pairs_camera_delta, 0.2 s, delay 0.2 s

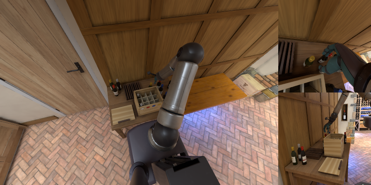R 167 -119 981, -12 52 84, 28 -80 53, 43, tips 15 19 124, 24 76 125, 6 77 125, -10 40 66, -21 39 59. Base. Camera 991, 0 -55 -84

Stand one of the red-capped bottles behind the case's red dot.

position x=+64 y=-31 z=+56 rotation rx=-1.4 ry=+2.4 rz=-8.9 grip=+3 thumb thumb_x=+0 thumb_y=-2 thumb_z=+0 index index_x=+0 index_y=+1 index_z=+0 middle middle_x=+0 middle_y=+1 middle_z=+0 ring ring_x=+0 ring_y=+0 ring_z=+1 little little_x=+0 little_y=+0 little_z=+0 | base forward=+0 left=+0 turn_left=+0.0
